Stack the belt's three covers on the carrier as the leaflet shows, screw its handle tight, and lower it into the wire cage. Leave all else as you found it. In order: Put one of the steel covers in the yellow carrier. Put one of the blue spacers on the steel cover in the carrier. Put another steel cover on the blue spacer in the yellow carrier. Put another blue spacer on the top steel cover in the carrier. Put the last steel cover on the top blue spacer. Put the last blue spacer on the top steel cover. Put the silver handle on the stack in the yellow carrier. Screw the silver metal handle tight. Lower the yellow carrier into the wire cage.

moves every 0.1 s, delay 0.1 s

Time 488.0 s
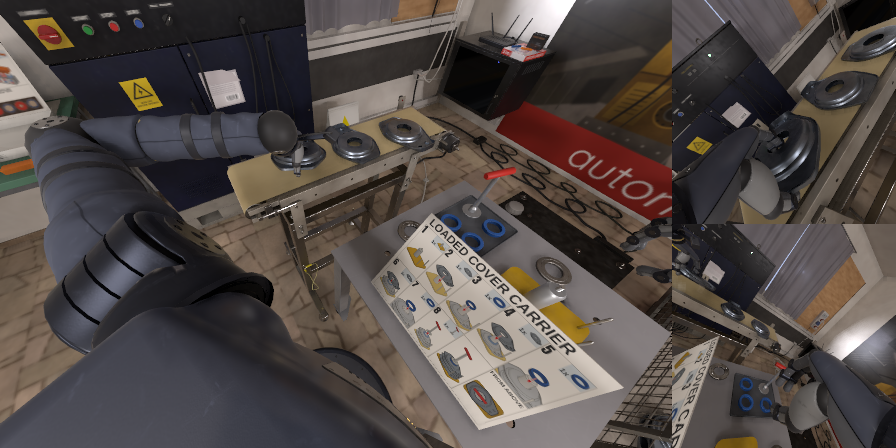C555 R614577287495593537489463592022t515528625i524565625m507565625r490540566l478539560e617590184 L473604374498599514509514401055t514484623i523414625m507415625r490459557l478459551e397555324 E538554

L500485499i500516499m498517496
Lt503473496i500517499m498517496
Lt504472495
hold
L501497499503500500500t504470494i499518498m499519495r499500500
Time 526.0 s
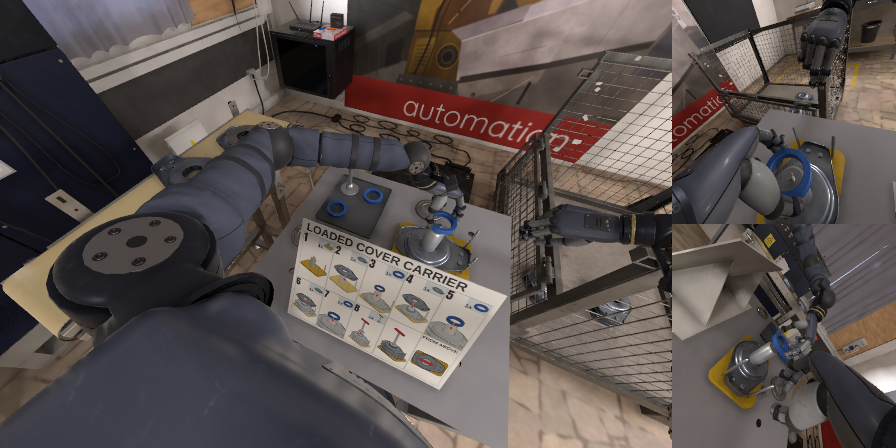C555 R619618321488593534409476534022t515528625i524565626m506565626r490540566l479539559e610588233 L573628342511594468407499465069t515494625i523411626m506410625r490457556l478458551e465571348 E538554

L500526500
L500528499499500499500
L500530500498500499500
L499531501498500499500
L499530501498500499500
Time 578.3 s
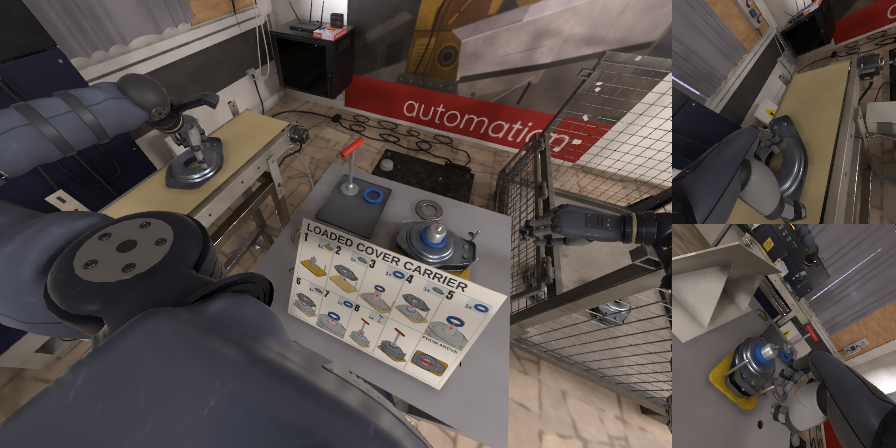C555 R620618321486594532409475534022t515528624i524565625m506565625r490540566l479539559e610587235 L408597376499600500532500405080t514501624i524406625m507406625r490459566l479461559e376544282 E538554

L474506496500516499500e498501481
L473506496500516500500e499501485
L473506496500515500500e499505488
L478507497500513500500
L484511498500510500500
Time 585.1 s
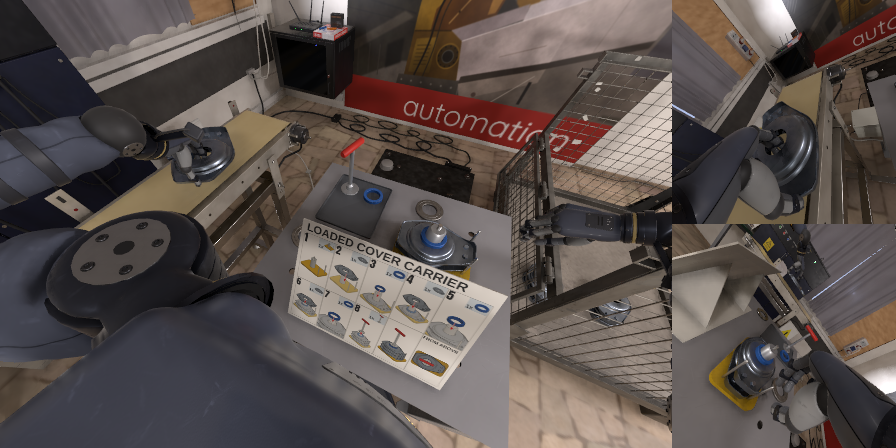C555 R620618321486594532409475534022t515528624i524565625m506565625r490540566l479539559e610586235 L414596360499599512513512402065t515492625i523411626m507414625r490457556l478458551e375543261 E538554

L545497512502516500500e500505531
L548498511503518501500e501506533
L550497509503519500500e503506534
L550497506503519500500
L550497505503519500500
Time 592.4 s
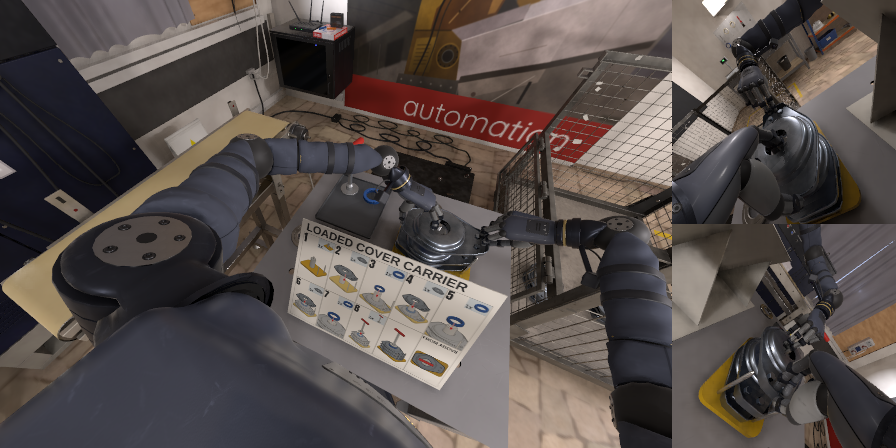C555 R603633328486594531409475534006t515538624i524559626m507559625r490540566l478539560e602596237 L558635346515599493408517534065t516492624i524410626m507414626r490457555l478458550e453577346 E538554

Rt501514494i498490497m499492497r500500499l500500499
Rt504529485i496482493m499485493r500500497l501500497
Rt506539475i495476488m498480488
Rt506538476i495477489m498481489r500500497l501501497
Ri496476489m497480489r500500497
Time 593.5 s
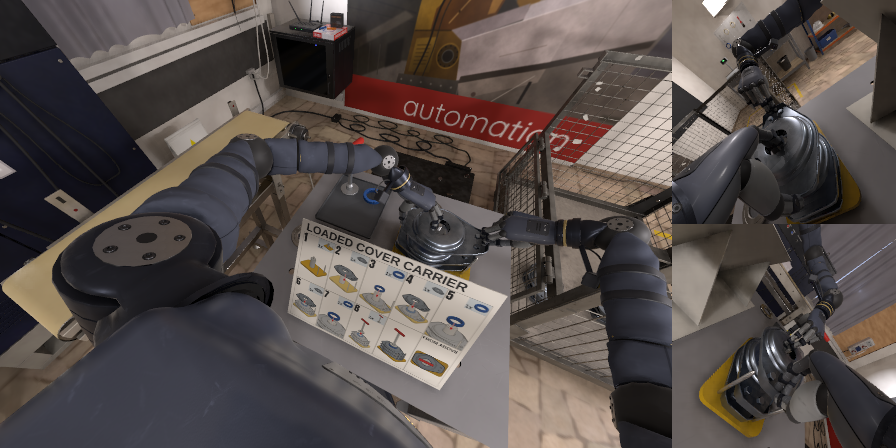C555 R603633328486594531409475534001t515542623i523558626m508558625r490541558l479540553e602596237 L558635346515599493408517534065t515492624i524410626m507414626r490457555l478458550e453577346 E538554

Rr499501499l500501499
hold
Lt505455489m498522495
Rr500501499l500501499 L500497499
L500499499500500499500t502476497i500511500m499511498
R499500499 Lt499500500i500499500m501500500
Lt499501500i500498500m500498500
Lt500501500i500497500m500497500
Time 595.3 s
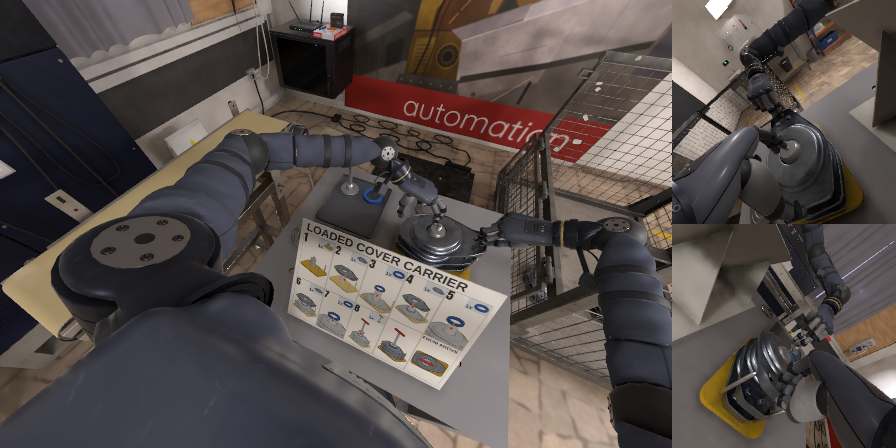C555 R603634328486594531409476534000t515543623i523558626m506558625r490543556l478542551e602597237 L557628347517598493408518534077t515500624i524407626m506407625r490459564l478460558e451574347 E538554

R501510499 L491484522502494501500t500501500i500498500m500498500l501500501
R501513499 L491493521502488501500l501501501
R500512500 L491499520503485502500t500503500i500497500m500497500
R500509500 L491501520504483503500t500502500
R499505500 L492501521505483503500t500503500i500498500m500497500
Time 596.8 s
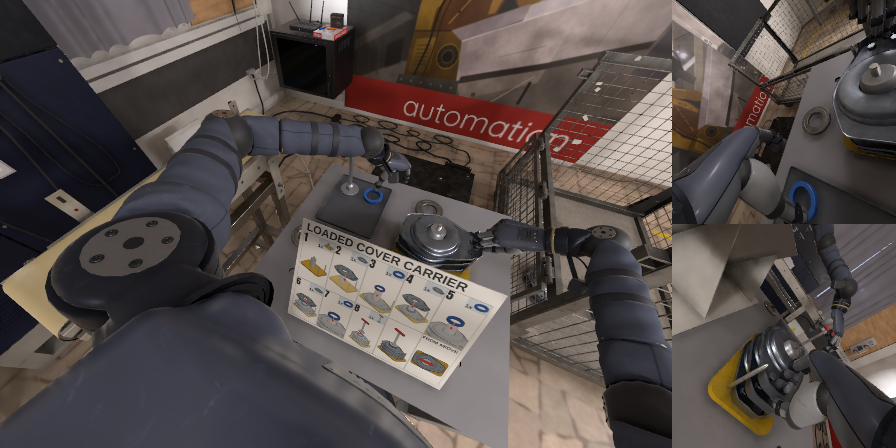C555 R603641328486594532409475534015t514533624i523564625m506564625r490542558l478541552e601597237 L543631384497599517409505458090t515506624i524401626m506401625r490459566l479461560e446566348 E538554

Rt501499501r500498504l500500503 L491523526502483504500
Rr500498504l500500503 L491521524502484504500
Rr500500502l500500502 L491519521502486504500
Rr500500502 L494514517502489503500
L496510512502493502500
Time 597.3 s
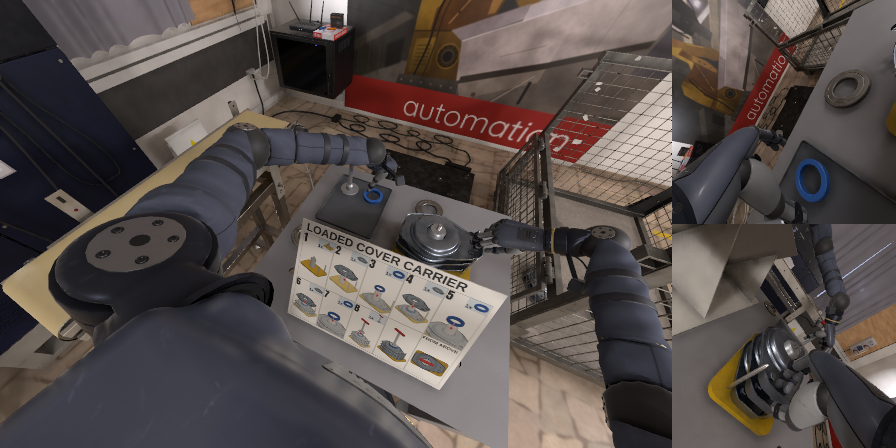C555 R603641328486594532409475534018t515530625i523563626m506563625r490539564l478540557e601597237 L538642396486597518424501435090t515506624i524401626m506401625r490459566l479461560e454572348 E538554

Rr500500502l501500501 L497506508501496501500
hold
Rl500499501
hold
hold
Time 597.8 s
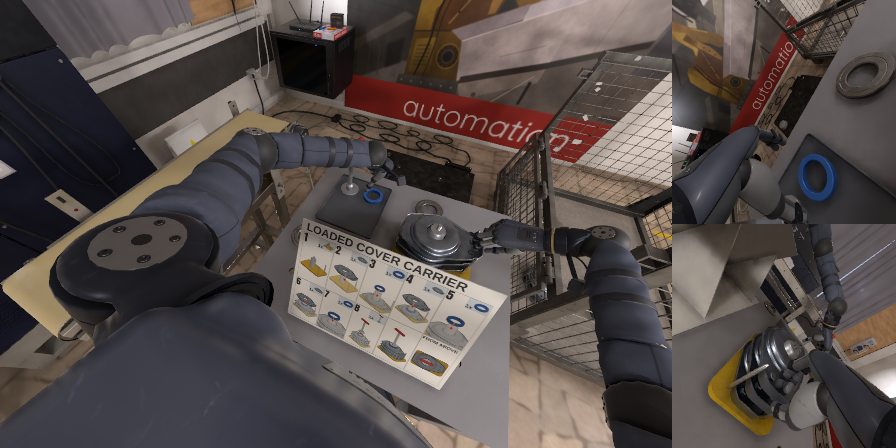C555 R603641328486594532409475534018t515530625i523563626m506563625r490540566l478539560e601597237 L536646401482597518431500428090t515506624i524401626m506401625r490459566l479461560e456574347 E538554

hold
hold
Rl501500500 L500500501
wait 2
L501500500
hold
R500499500 L500502500
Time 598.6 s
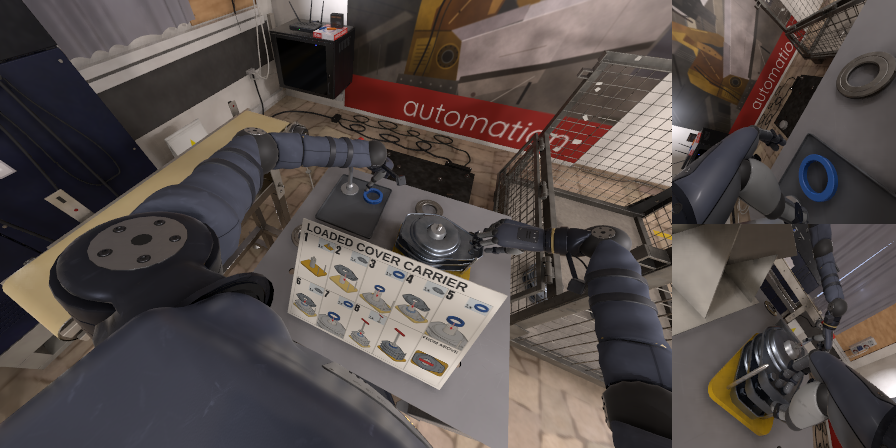C555 R603641328486594532409475534018t515530625i523563626m506563625r490540566l479539560e601597237 L536646402482597518431500428090t515506624i524401626m506401625r490459566l479461560e457574347 E538554

R500492500 L500509499
R500484499500500501500i500499500 L500517499
R499481497499502503500 L500523499e508507498
R498482494499505506500t500501499i500498499 L500525499e509509497
R497483490498509509500t500502500m500499501 L500522500
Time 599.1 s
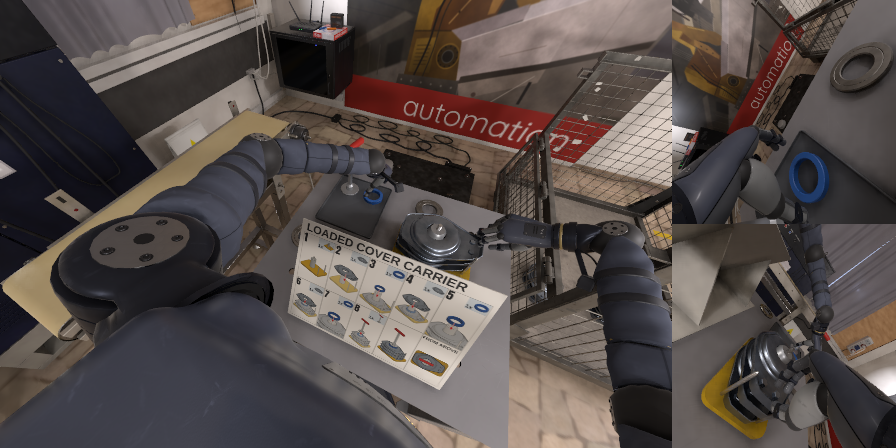C555 R603635327485594531410474535017t515530625i523563626m506563625r490540566l479539560e602597236 L536653401482597517431500428090t515506624i524401626m506401625r490459566l479461560e459577346 E538554

R496483487498511511500t500502500i500498500m500497500 L500520499
R494483486497512513500t500505499i500498500m500498499r500501499l500500499 L500516500501499500500
R494483487497512513500t500502500m500498500r500501500l500500499 L500514499
R496486489498510511500t500505498i500498499m500497499r500500499 L500508500
R497489491498508509500t500500501i500499500m500499500r500500501l500500501
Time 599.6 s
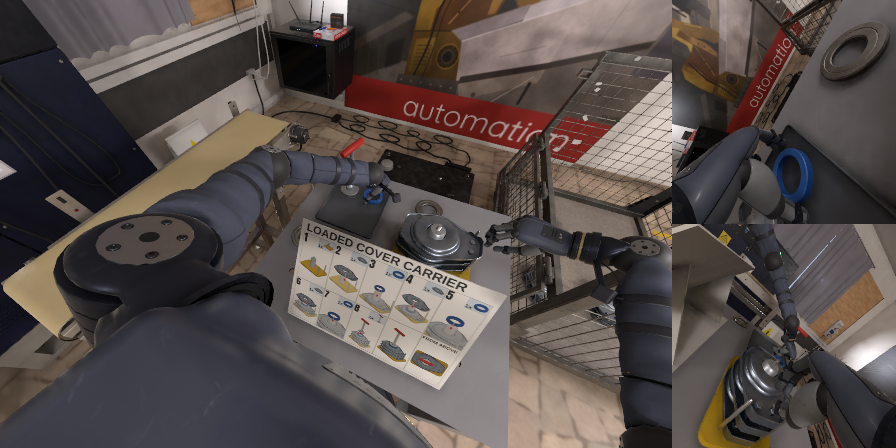C555 R600625321471590532427458554010t515535624i523559625m506560625r490540566l479539559e604603225 L536664401481597518432500427090t515506624i524401626m506401625r490459566l479461560e462582344 E538554

R497491493498506507500t500503499i500498500m500499499r500500499l500501500
R498493495499504505500t501509497i499495499m500496498r500500497l500501498
R499497497t500498501i500501501m500500501r499500500l501500500
Rt499495502i501503501r500500501l500499501
Rt499494502r500500502
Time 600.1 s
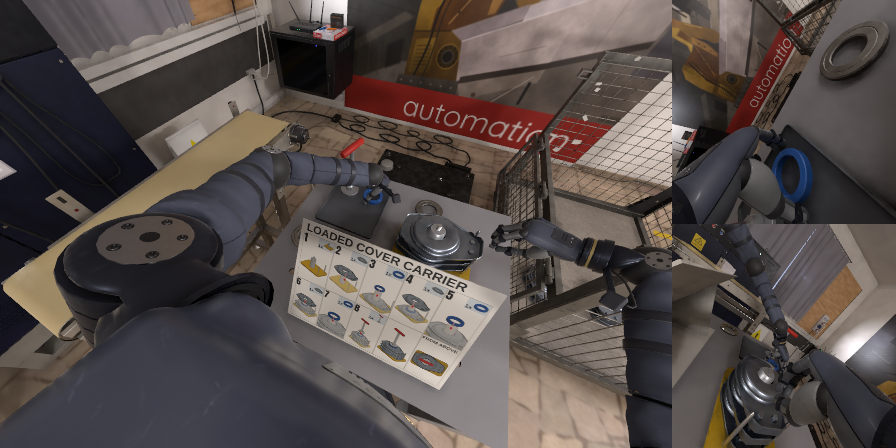C555 R599622318466588532436453561004t516538623i523557625m506558625r490540565l479539559e604606219 L536664401481597518432501427090t515506624i524400626m506401625r490459566l479461560e462582344 E538554

Lt500495500i500504499m500505500
Lt500488500i500512500m500512500
R500500500500501500500 Lt500494500i500506500m500501500
Lt500493501i500504501m500504501r500500499l500500499
R500500500500500500500 Lt500485500i500508501m500508500r500500497l500500497
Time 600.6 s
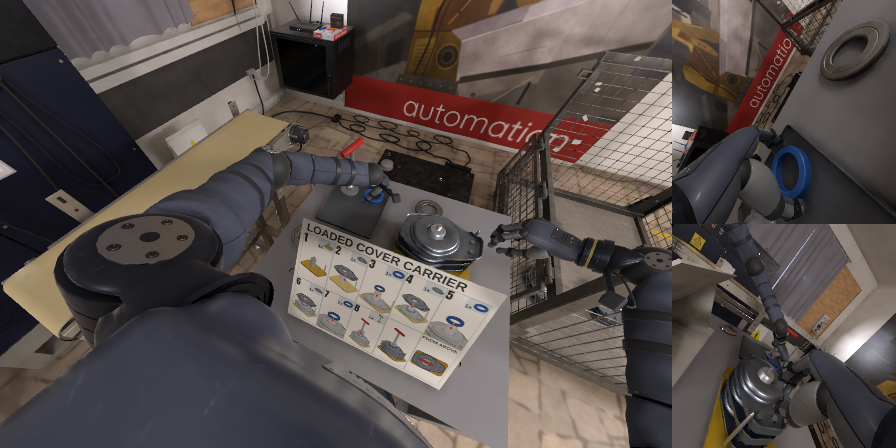C555 R599622318466588533437453561009t515535624i524560626m506559625r490540566l478539560e603606219 L536663401482597518432501427075t515497624i524408625m506407625r490459566l479461560e462582344 E538554

Lt501477499i499512501m500514499l501500497
Lt501478498i499513500r500500497l501499497
Lt501480498m500513498r500500497l501499497
hold
Lr500500497l500500498
Lt500479498i500511500m500511499l500500498
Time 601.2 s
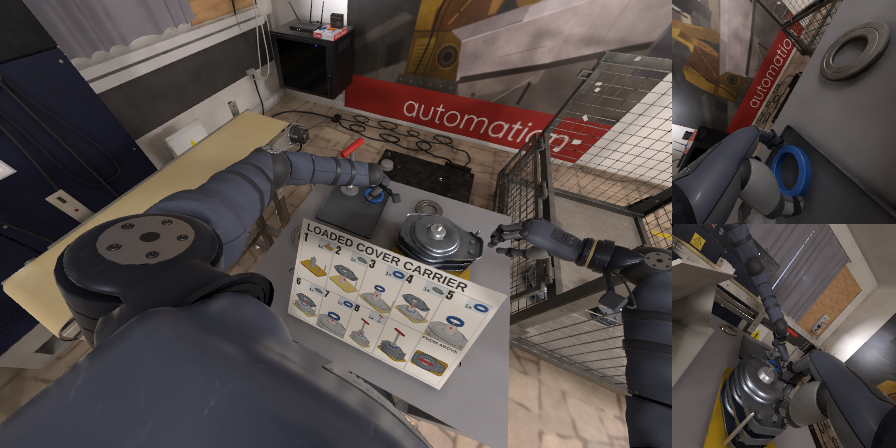C555 R599622318466588533436453561009t515535624i524560626m506559625r490540566l478539560e603606219 L536663401482597518432501427069t515494625i523410626m506410625r490460561l479460555e462582344 E538554

Li500510500r500499497l500500498
Lt500480499l500499498
Lt500482499m500510499r500499498
R500501501 Lt500483499i499509500r500499498l500499499
Lm500509499l500499499
Lt500484499r499499499
Li500508500r499499499
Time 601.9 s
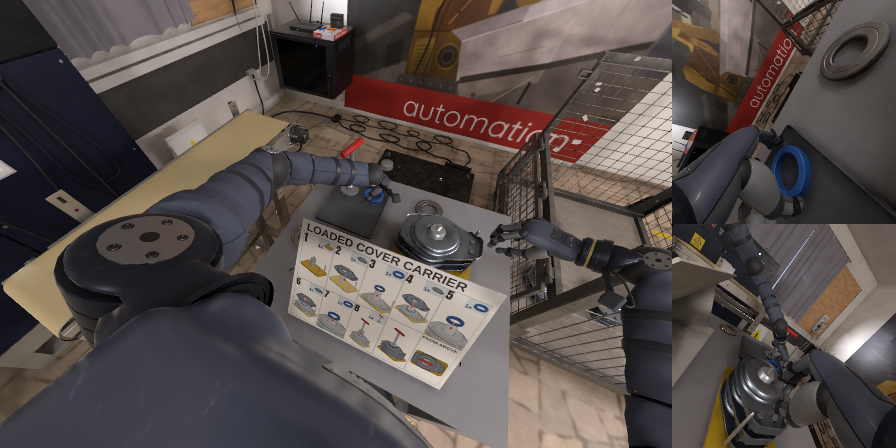C555 R599622318466588533437453561009t515535624i524560626m506559625r490540566l478539560e603606219 L536663401482597518432501427069t515494624i523409625m506410625r490458556l478459551e462582344 E538554

Lt500485500i500508501
L500497500t500486500m500508500r500499500
L500489500i500507501
L501478500t501481499i499509500m500510499
L502470498t501478499i499510500m500511499
L505466493t501477498i499511500m500512499
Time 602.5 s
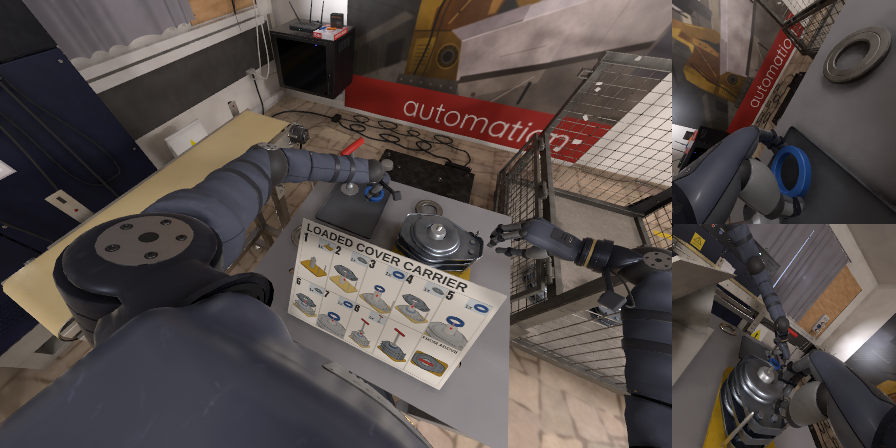C555 R599622318466588533436453561009t515535624i524560626m506559625r490540566l478539560e603606219 L536659401481597518432501427069t515494625i524410626m506410625r490457556l478458551e460580345 E538554

L508465487500501501500e494482506
L513464481e498481506
L515463476499501500500
L518463473499501500500
L519465472
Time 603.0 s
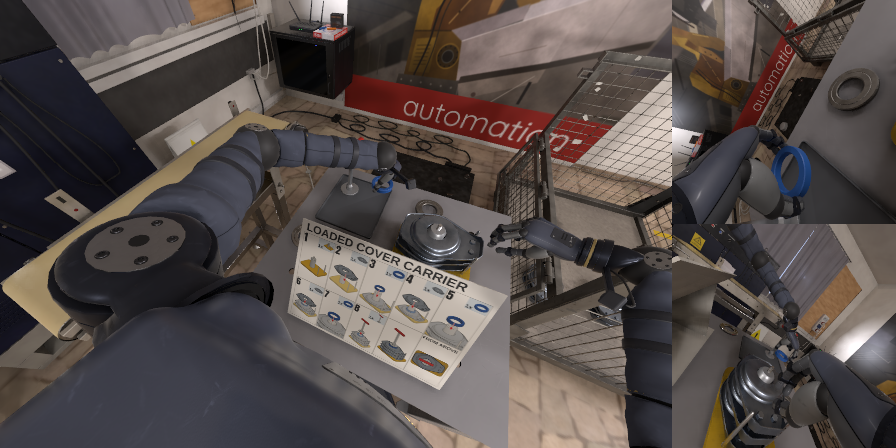C555 R599622318466588533436453561009t515535624i524560626m506559625r490540566l478539560e603606219 L541642395481596519431500428069t515494625i524410626m507410625r490457556l478458551e457572348 E538554

L520470469
L521475467
L522480466499501500500e517491501
L524486464
L524492462500501501500
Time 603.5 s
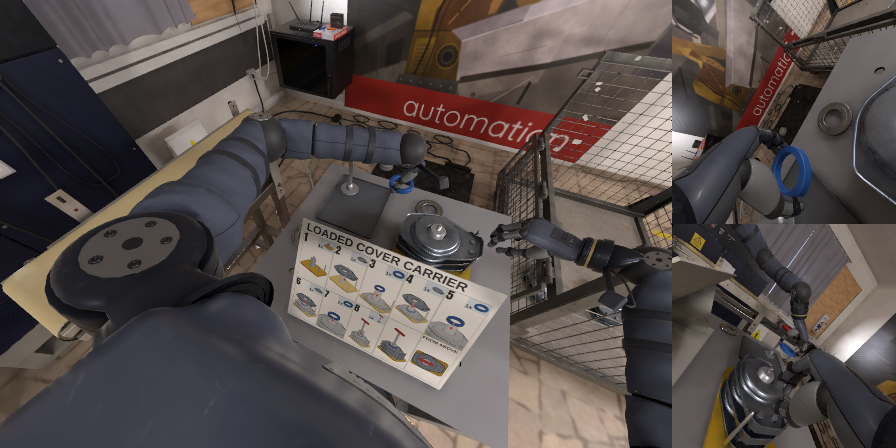C555 R599622318466588533436453561009t515535624i524560626m506559625r490540566l478539560e603606219 L552625376482597518430500429069t515494625i524410626m507410625r490457556l478458551e463567349 E538554

L526496459
L527499459500501500500
L527501458e532503492
L524501461e529501492
L521501467500501500500
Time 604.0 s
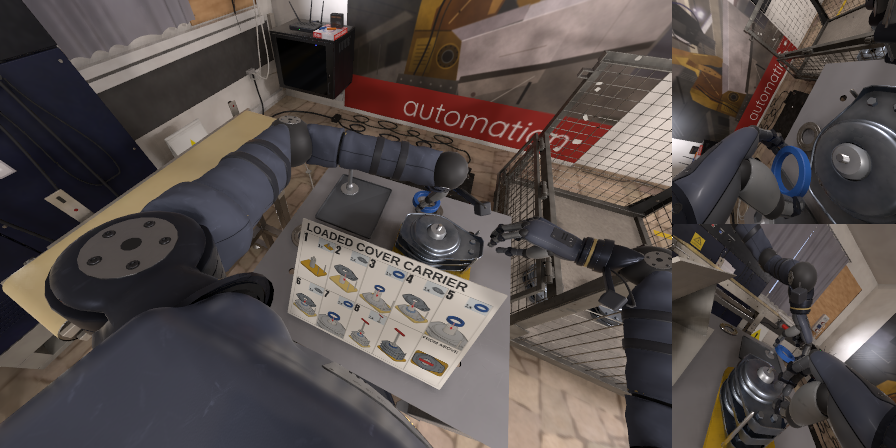C555 R599622318466588533436453561009t515535624i524560626m506559625r490540566l478539560e603606219 L566623355482597518429500430069t515494625i524410626m507410625r490457556l478458551e478568346 E538554

L516501474
L511501481
L507500489
L503500495
hold
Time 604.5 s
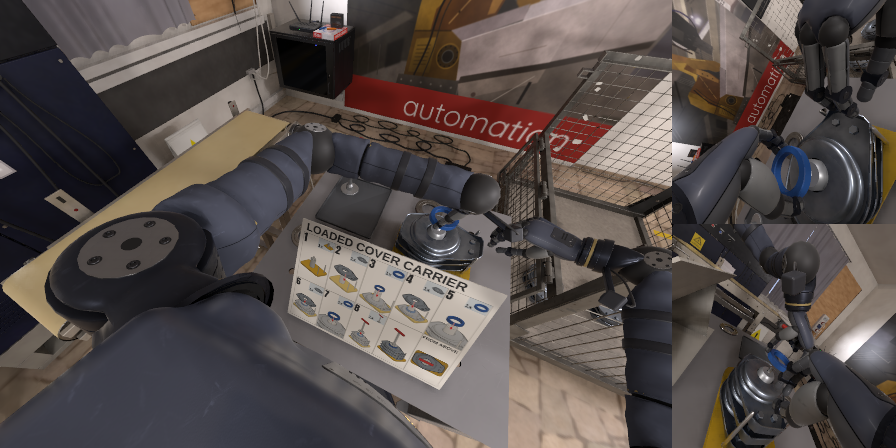C555 R599622318466588533436453561009t515535624i524560626m506559625r490540566l478539560e603606219 L574623342482597518428500430069t515494625i524410626m507410625r490457556l478458551e488569342 E538554

hold
L500505499
L499511499
L499516499
L499518499
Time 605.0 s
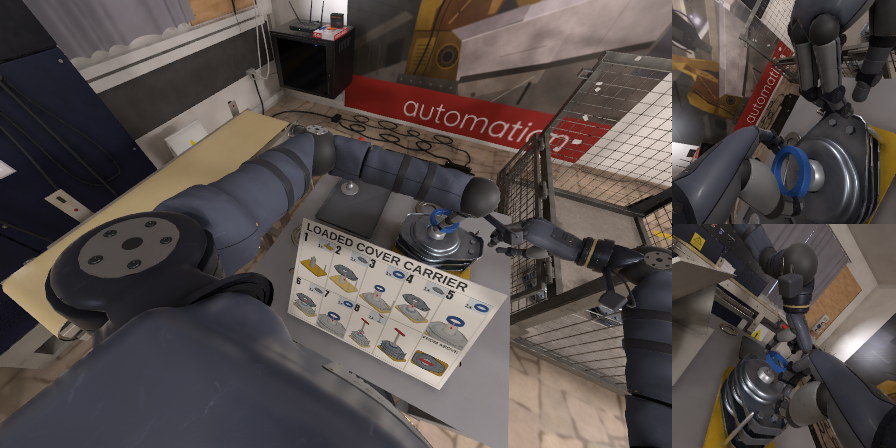C555 R599622318466588533436453561009t515535624i524560626m506559625r490540566l478539560e603606219 L574625341482597518428500430069t515494625i524410626m507410625r490457556l478458551e488570342 E538554

L500518499
L500517499
L500514499e501504498
L500510500t501483499i499508500m500509499
L500505500500500500500t500494500i500503500m500503500
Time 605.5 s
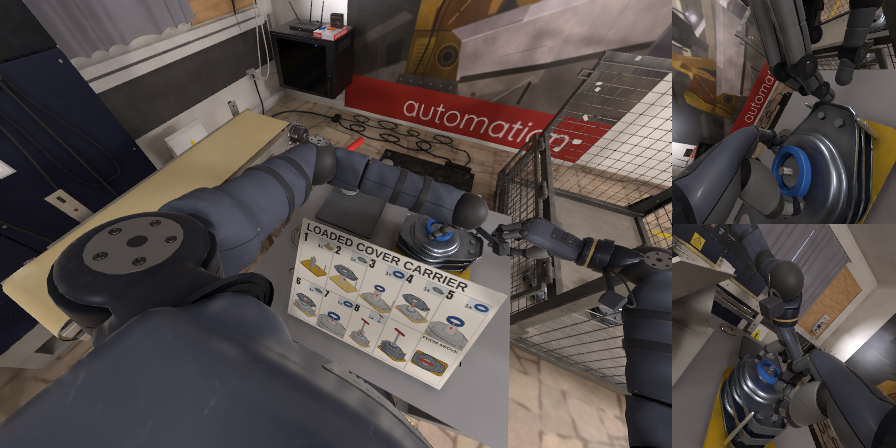C555 R599622318466588533436453561009t515535624i524560626m506559625r490540566l478539560e603606219 L574635341482597518428499430069t515494625i524410626m507410625r490457556l478458551e488575340 E538554

Lt500501500i500499500m500499500
L500500500t500502500i500498500m500498500
Lt500503500i500497500m500497500
Lt500503500i500496500m500496500
Lt500507500i500492500m500495500r500502503l500502504
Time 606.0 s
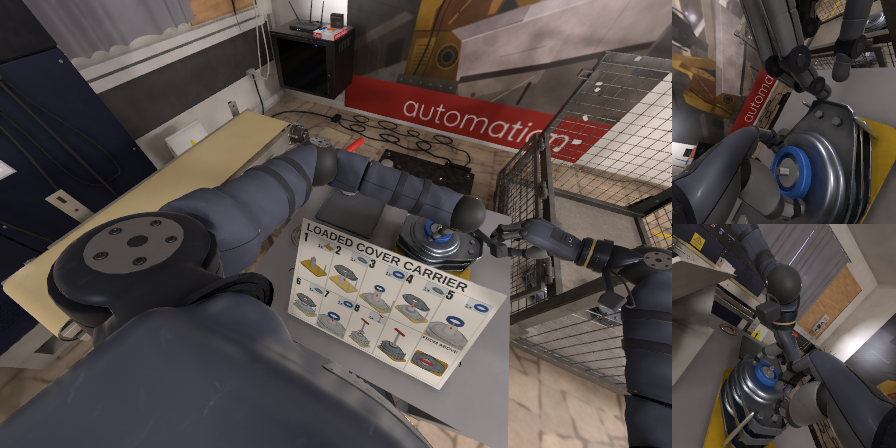C555 R599622318466588533436453561009t515535624i524560626m506559625r490540566l478539560e603606219 L574636341482597518428500430073t515497625i524408626m507408625r490457556l478458551e489575340 E538554

Li500494500r500503504l500501503
Li500499500r500502507l501502506
Ll501501504
Lr500500504l500500503
Ll500500502
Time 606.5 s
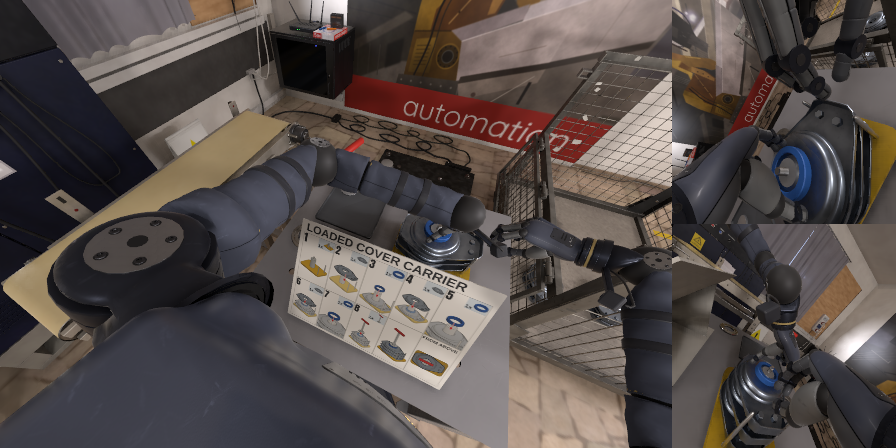C555 R599622318466588533436453561009t515535624i524560626m506559625r490540566l478539560e603606219 L574636341482597518428499430086t515504624i524402626m507403626r490460563l478461557e489575340 E538554

Lr500500502
hold
Ll501500501
L500499500
L500491500
L499482500
L498474502500498500500
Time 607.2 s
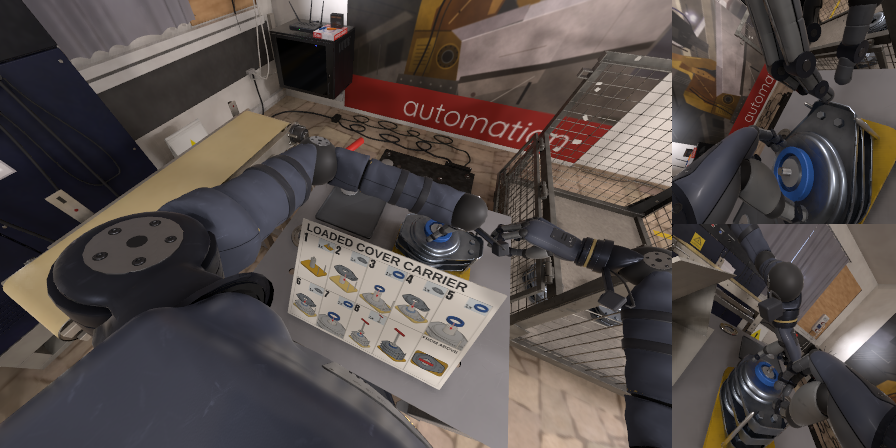C555 R599622318466588533436453561009t515535624i524560626m506559625r490540566l478539560e603606219 L574634341482597518428500430086t515504624i524403626m507403626r490460566l479461559e489575340 E538554

L495471506499496500500
L489473514499491499500t500494501i500502500m500503500
L481477522499486498500t500497500e488487508
L478479526499483498500t500496500m500502500
L476481528499482498500t500491501i500504501m500505500r500500497l500500498
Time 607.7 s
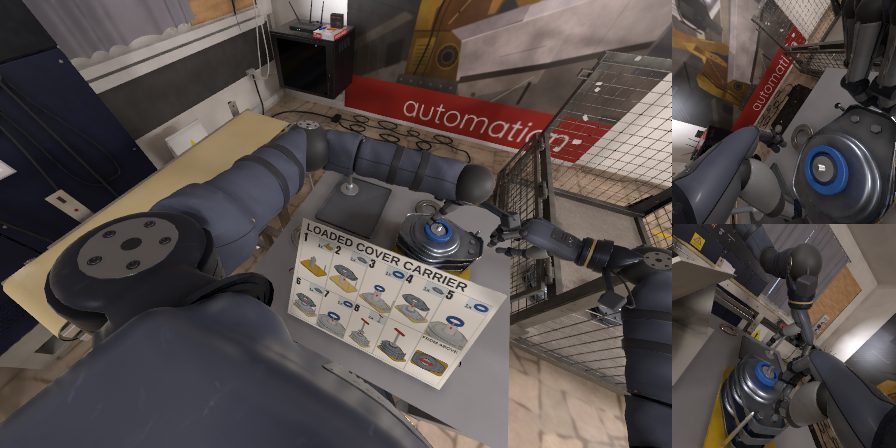C555 R599622318466588533437453561009t515535624i524560626m506559625r490540566l478539560e603606219 L569621347481597515438500422081t515500625i524404626m507405625r490460566l479461559e485569344 E538554

L476482528498482498500t501500500i499500500m500501500r500500501l500500501
L477482528499482497500t500495500i500503500m500504500r500500499l500500499
L477483528499481497500t500503499i500500499m500501500r500500502l500500501
L476485528499481498500t500500499i500502499m500503499r500500501e486490505
L476486528500482498500t500499500i500503500m500502500
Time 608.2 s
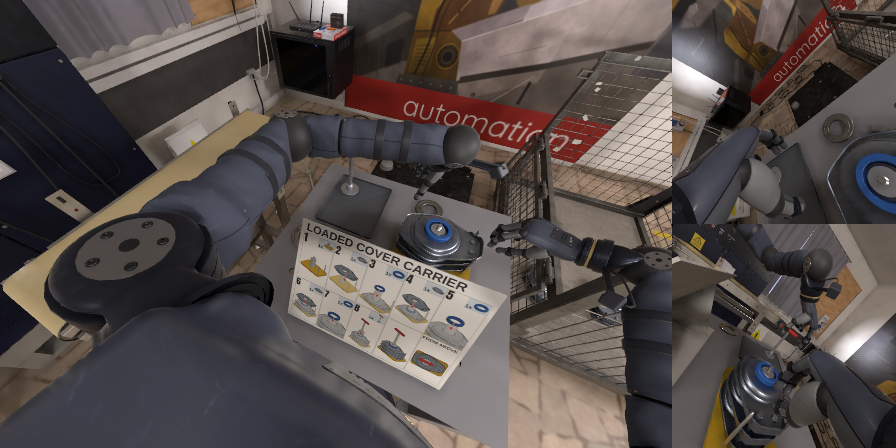C555 R599622318466588533436453561009t515535624i524560626m506559625r490540566l478539560e603606219 L555611363483598505471500404073t515496625i524407626m506409625r490460566l479461559e476565347 E538554

L477487528500482498500i500502500m500502500
L476489527500482498500t500490500i500505501m500506500r500500498l501500498
L476489527500482497500t500497500i500505500m500505500r500500499l501500500
L476491527500482497500t500498500m500504500r500500501
L476492527501482497500t500497499i500503499m500505500r500500501l500500501
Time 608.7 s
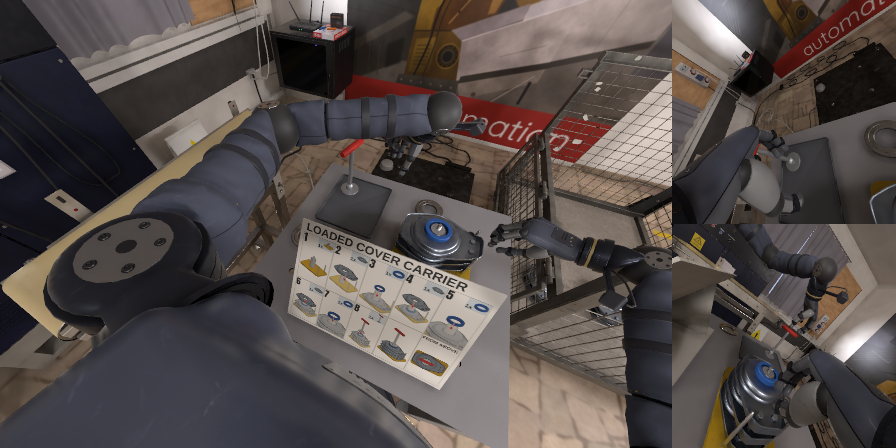C555 R599621318466588533436453561009t515535624i524560626m506559625r490540566l478539560e603606219 L543604378487599499505500400061t515490625i523414626m506416625r490460565l479461559e470562349 E538554

L476494527501482498500t500498500i500504500
L476495527501482498500t500497500i500505500e493496501
L477497527501482498500t500496500i500503500m500502500e494494501
L476498527501481497500t500489499i500505500m500505499r500500498l500500498
L476500527502482497500t500498500i500502500m500502500r500500499l501500500
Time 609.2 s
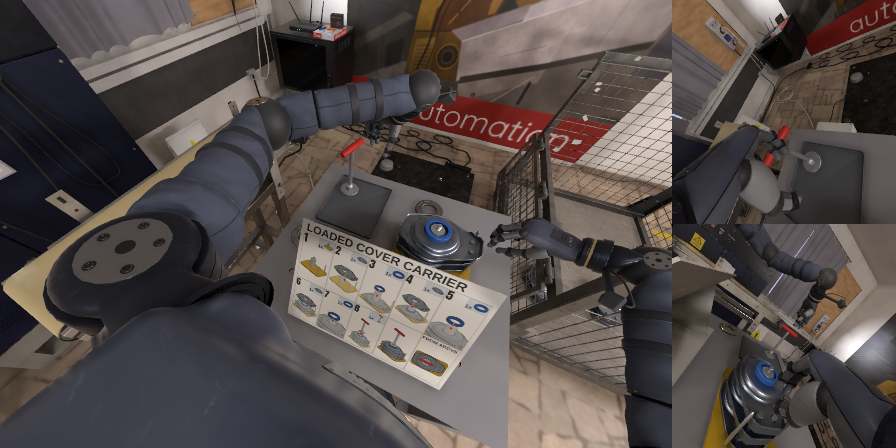C555 R599622318466588533436453561009t515535624i524560626m506559625r490540566l478539560e603606219 L531602391492600497535500406052t515487625i523419625m506420625r490460566l479461560e465560350 E538554

L476501527502482498500t500502500m500499500r500500501l500500501
L477503527502482498500i500499500r500500501l500500501
L478503525502482498500
L480503522502485498500
L483502519501487499500
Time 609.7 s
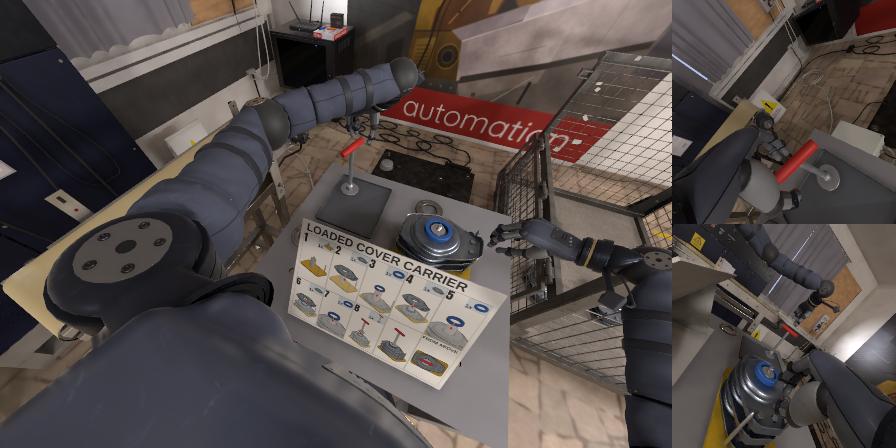C555 R599622318466588533436453561009t515535624i524560626m506559625r490540566l478539560e603606219 L519603406498600498564500424049t515485624i523421625m506421625r490460566l479461560e465561350 E538554

L487502515501490499500
L491501510501493499500
hold
L499500501
hold
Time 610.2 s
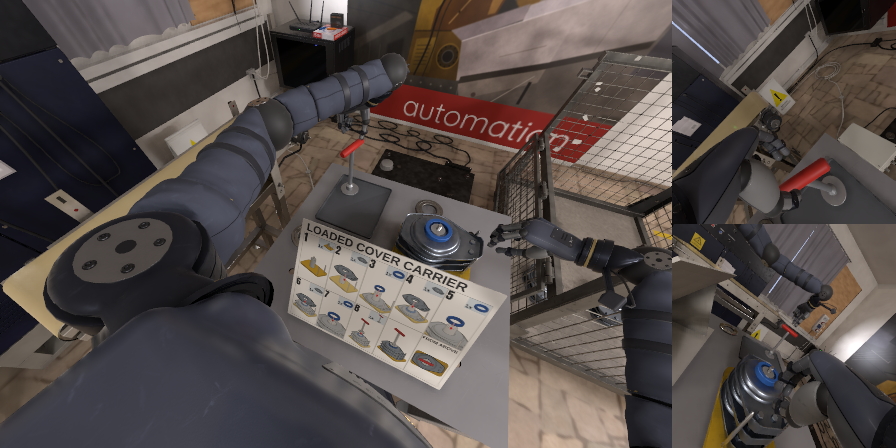C555 R599622318466588533436453561009t515535624i524560626m506559625r490540566l478539560e603606219 L513604413500600499576500435049t515485624i523421625m506421625r490460566l479461560e466561349 E538554

hold
L500506499501499500500t500499500
L499512499t500494500i500503500m500502500
L499516499t500496500m500503500
L499517499t500492499i500504500m500504500r500500499
L500516499t501483496i499509498m500509498r500500497l500500498e500504500
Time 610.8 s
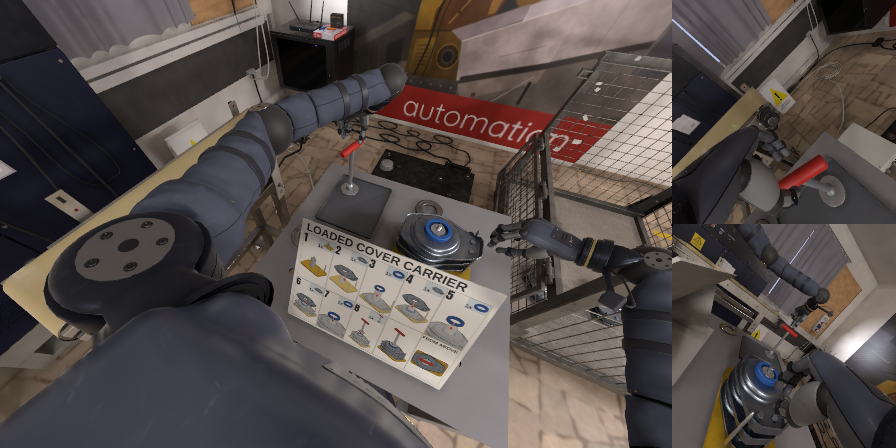C555 R599622318466588533436453561009t515535624i524560626m506559625r490540566l478539560e603606219 L513609412500600500577500436043t515481624i523424625m506423625r490460566l479461560e466563349 E538554

L500514500500499500500t500502500i500501500m500501500r500500501l501500500
L500512500m500498501r500500501l500500501
L500511500
hold
hold
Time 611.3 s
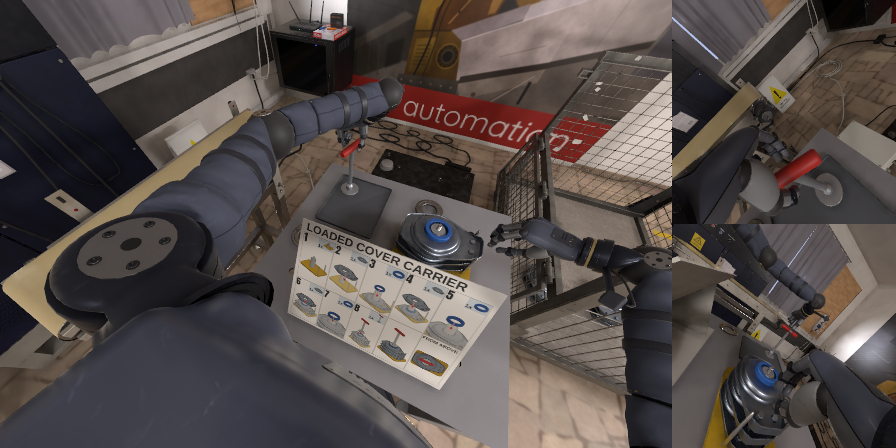C555 R599622318466588533436453561009t515535624i524560626m506559625r490540566l478539560e603606219 L513615412500600500577500436041t515481624i523425625m506425625r490460566l478461560e466565349 E538554

Lt500495500i500504500m500504500
L500500499i500505500m500505500
Lt500495500i500505500m500505500
Lt500496500i500505500m500505500
Lt500497500i500505500m500505500
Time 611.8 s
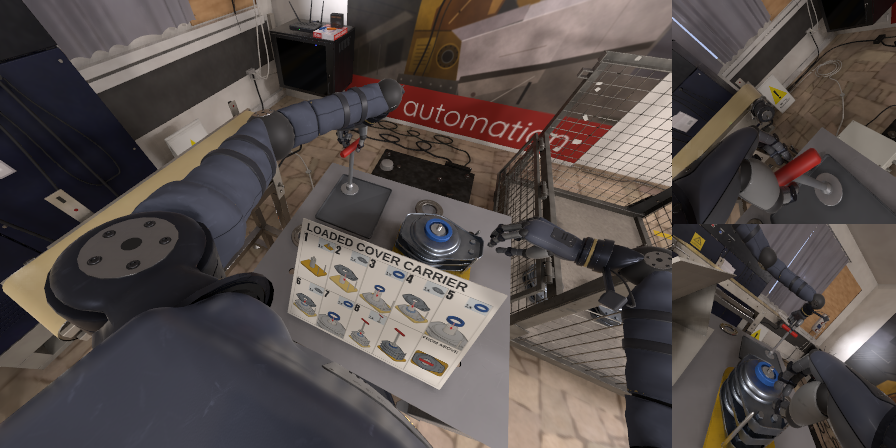C555 R599622318466588533436453561009t515535624i524560626m506559625r490540566l478539560e603606219 L513616412500600500577500436032t515477624i523430625m506430625r490460566l478461560e466566349 E538554

Lt500497500i500505500m500505500
Lt500496500i500505500m500505500
Li500505500m500505500
Lt500501500i500505500m500506500
Lt500494499i500503499m500503499
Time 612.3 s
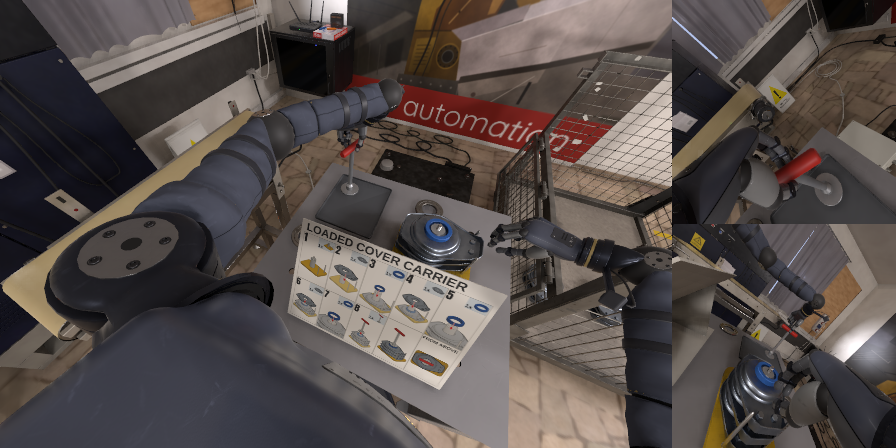C555 R599622318466588533436453561009t515535624i524560626m506559625r490540566l478539560e603606219 L513616412500600500577500436022t515474625i524437626m506437626r490460566l478461560e466566349 E538554

Lt501482495i499506497m499506496r500500498l501500498
Lt502471491i498510496m499510495r500500497
Lt503471489i498513495m499512494r500500497l501499497
L500499500i498514495m500514494r500500497
Lt503473490i498515495r500500497l501500498
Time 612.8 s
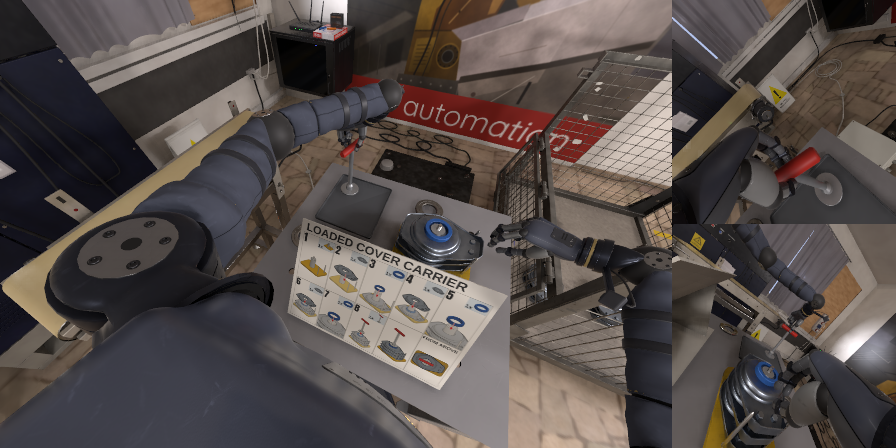C555 R599622318466588533436453561009t515535624i524560626m506559625r490540566l478539560e603606219 L513616412500600500577500436018t515471624i523438625m506438625r490460563l479460557e466566349 E538554

Lr500500497l500500498
Lr500500497l500500498
L500498500
L500491500500502500500i498514495r500499497l500499498
L500482499500504500500
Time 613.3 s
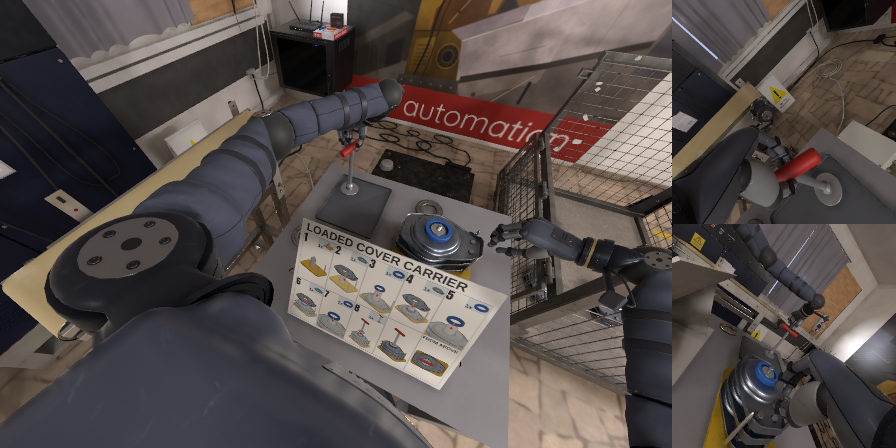C555 R599622318466588533436453561009t515535624i524560626m506559625r490540566l478539560e603606219 L513616412500600500577500436018t515471624i524438625m507438625r490460559l479460554e466566348 E538554

L501478498500506500500
L502479497500508500500r500499499l500499498
L505482494500512500500
L507484492500515500500
L508485490500517500500r499499499
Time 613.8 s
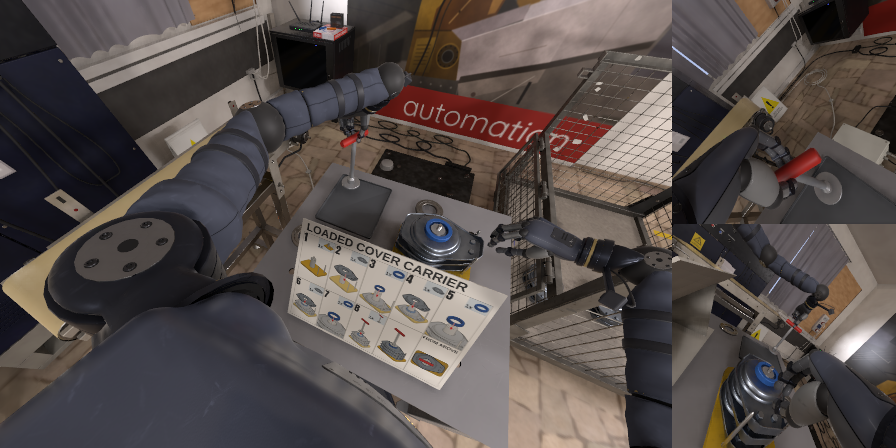C555 R599622318466588533436453561009t515535624i524560626m506559625r490540566l478539560e603606219 L514606411500600500565500424018t515471624i524438625m507438625r490458557l478458551e462562349 E538554

L508484490500517500500
L508484490500518500500e486492501
L508484490500518500500e487491501
L509484489500518500500e487493500
L509484489500518500500e489494500
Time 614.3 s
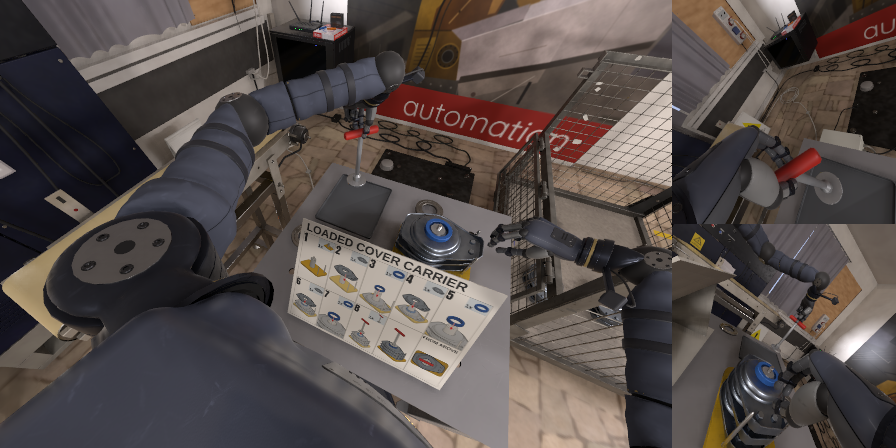C555 R599622318466588533436453561009t515535624i524560626m506559625r490540566l478539560e603606219 L519598405500600500537501407018t515471624i524438625m507438625r490458556l478458551e455559350 E538554

L509485489500518500500e490494500
L510485489500518500500
L510486488500518500500
L510486487499518499500
L511487487499519500500
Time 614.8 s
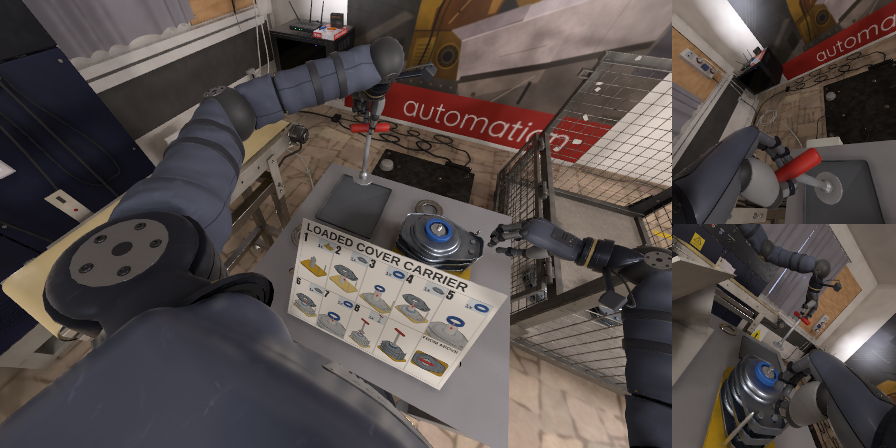C555 R599622318466588533436453561009t515535624i524560626m506559625r490540566l478539560e603606219 L523591400499600501507501400018t515471624i524438625m507438625r490458556l478458551e449556350 E538554

L512487487500518500500
L512488486500518500500
L512488485500518500500
L512488486500518499500t504472489r500499500
L513488486500518499500
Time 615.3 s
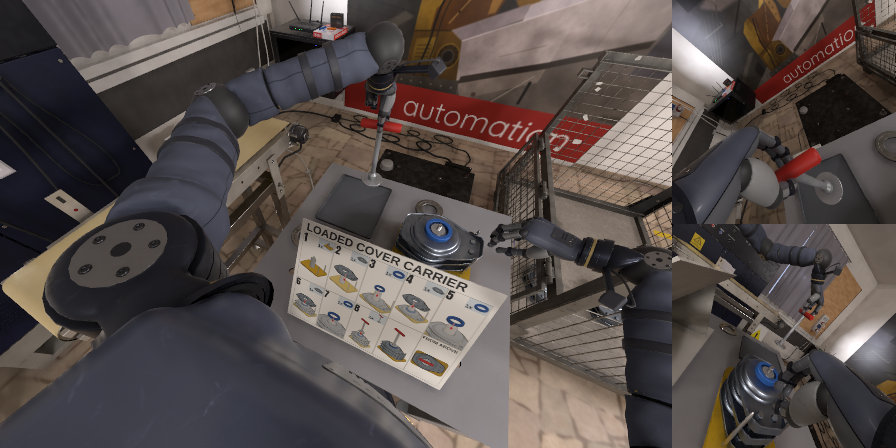C555 R599622318466588533436453561009t515535624i524560626m506559625r490540566l478539560e603606219 L530585393499600500473500404018t515471624i524438625m507438625r490458556l478458551e446555350 E538554

L513489486500518500500e499496500
L513489485500518500500e499495500
L512490485499518500500e499495500
L512491485499518500500
L513492485500518500500
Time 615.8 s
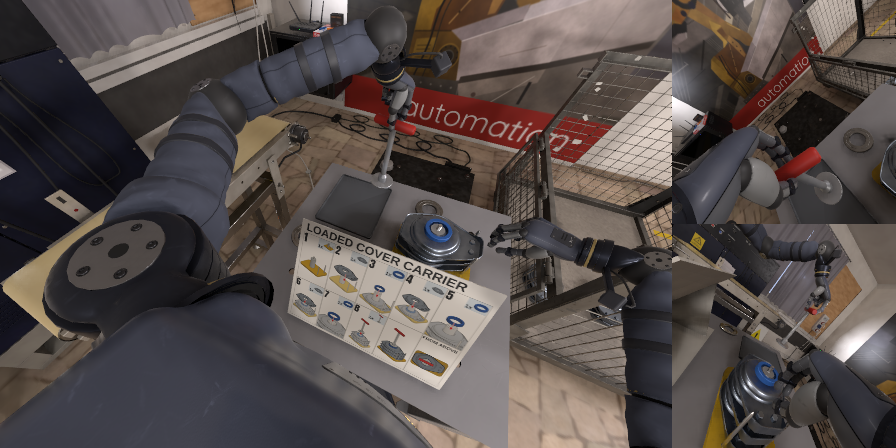C555 R599622318466588533436453561009t515535624i524560626m506559625r490540566l478539560e603606219 L537580385500600500443500418018t516471624i524438625m507438625r490457556l478458551e446553350 E538554

L514493484500518500500
L514493484500518500500
L514495484500518500500
L514496483500518499500
L514498483499518499500
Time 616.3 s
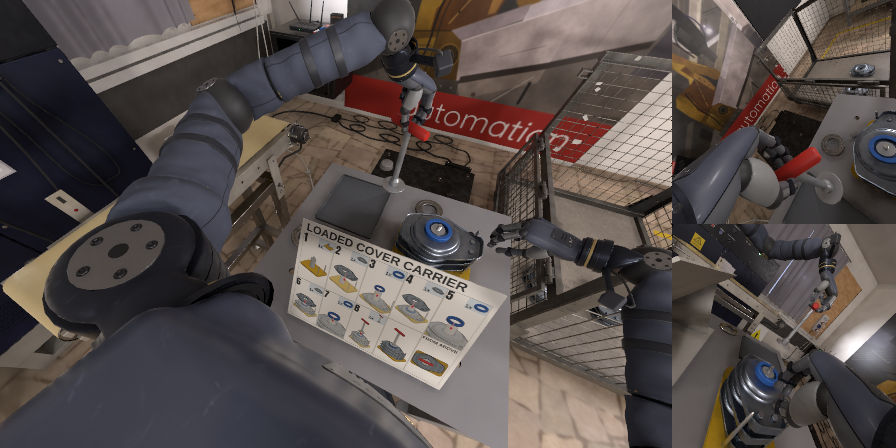C555 R599622318466588533436453561009t515535624i524560626m506559625r490540566l478539560e603606219 L544576377499600501419500442018t516471624i524438625m507438625r490457556l478458551e449553350 E538554

L515498483499519500500
L515499482500518500500
L515499482500518500500
L515499482500518500500
L515499483500518500500
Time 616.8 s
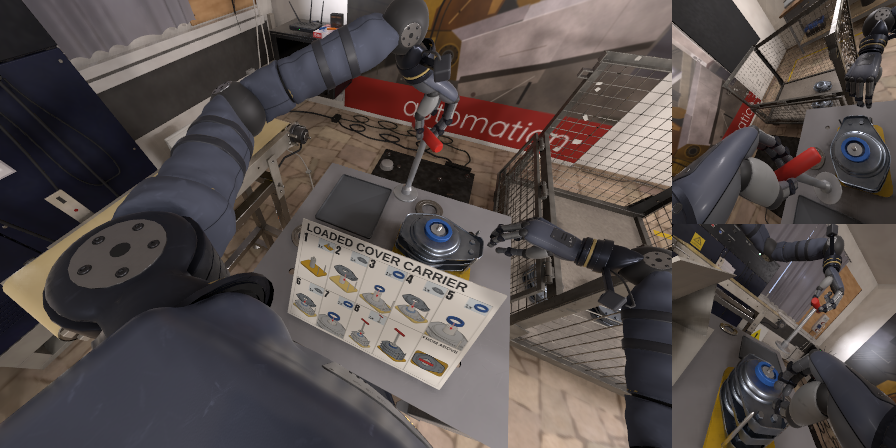C555 R599622318466588533436453561009t515535624i524560626m506559625r490540566l478539560e603606219 L553576366500600500403500476018t516471624i524438625m507438625r490457556l478458551e454554350 E538554

L515500483500518500500
L515500482500518500500e517498500
L515499483499517500500
L513499485499515500500
L511499487500513500500
